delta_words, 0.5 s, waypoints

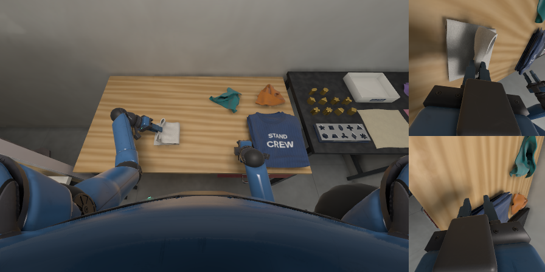R 182 747 321, -1 82 58, -1 -58 82, 31. L -260 792 444, 63 77 9, 77 -63 -2, 13. Base. Head 0 63. Camera 1663, 0 89 46, 100 0 0

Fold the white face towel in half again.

R right 0 L left 17 down 35 away 1 tipnear 4 cw 2 tipright 8 close 6 B500500500
